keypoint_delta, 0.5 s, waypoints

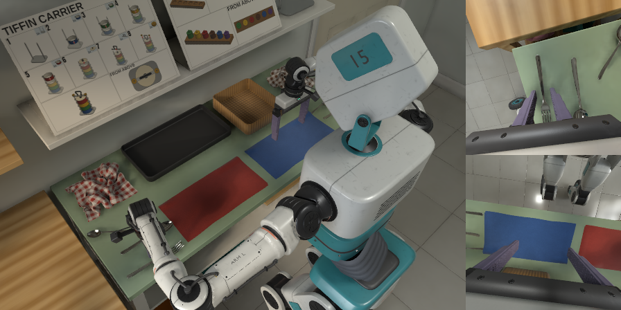R 208 1029 1075, 0 100 0, -76 0 -65, 128. L -234 1150 610, 0 100 0, -57 0 82, 36. Base. Camera 1942, 0 74 67, 100 0 0

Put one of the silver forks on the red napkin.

R500500500 L500500500506500492494500509
